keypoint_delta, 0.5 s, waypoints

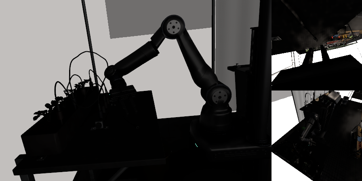R -51 289 723, 32 60 -74, 92 0 40, 27. Base. Camera 348, -3 27 96, 99 11 0

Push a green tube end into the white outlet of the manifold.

R506544469513499503510499509 B500500500
